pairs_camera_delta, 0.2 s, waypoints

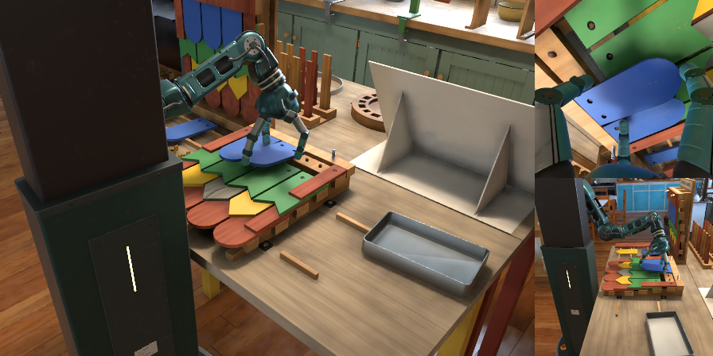R 15 -66 1146, -6 87 49, -97 -16 18, 121, tips 0 -58 153, 79 45 149, -50 29 153. Base. Camera 633, 1 -85 -53

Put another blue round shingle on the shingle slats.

position x=+3 y=-5 z=+0 rotation rx=-5.0 ry=-2.6 rz=+4.1 grip=-4 thumb thumb_x=+0 thumb_y=+0 thumb_z=+0 index index_x=-5 index_y=-3 index_z=+3 middle middle_x=+0 middle_y=+0 middle_z=-1 | base forward=+0 left=+0 turn_left=+0.0
